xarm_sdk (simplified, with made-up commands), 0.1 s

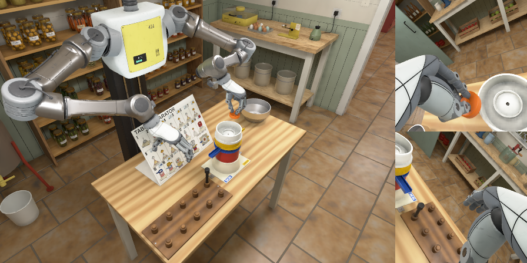R 547 -233 282, 0 0 -100, 91 42 0, 104, tips 8 -21 127, 25 124 128, 7 125 128, -11 126 124. L 556 150 292, 0 0 -100, -90 -44 0, 4, tips 17 -40 134, 26 -60 136, 6 -60 135, -11 -46 60. Base. Camera 1123 -688 971, -54 56 -63, 72 69 -1
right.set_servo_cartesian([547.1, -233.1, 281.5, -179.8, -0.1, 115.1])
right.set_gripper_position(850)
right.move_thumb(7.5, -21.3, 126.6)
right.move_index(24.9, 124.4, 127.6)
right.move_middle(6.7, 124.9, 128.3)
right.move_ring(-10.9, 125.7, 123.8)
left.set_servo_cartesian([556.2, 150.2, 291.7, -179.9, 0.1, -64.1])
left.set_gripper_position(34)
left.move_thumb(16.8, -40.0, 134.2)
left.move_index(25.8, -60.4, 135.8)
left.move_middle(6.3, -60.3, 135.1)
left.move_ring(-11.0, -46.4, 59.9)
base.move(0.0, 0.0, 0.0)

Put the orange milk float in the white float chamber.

right.set_servo_cartesian([547.2, -233.4, 281.5, -179.9, -0.1, 115.1])
right.move_thumb(7.3, -21.7, 126.4)
right.move_index(25.0, 125.1, 127.4)
right.move_middle(6.6, 124.5, 128.4)
right.move_ring(-10.9, 125.8, 123.7)
left.set_servo_cartesian([569.1, 106.2, 291.8, -180.1, -0.3, -69.6])
left.set_gripper_position(0)
left.move_thumb(14.8, -48.0, 131.2)
left.move_index(24.7, -53.6, 133.1)
left.move_middle(6.0, -57.6, 133.5)
left.move_ring(-11.0, -46.5, 59.8)
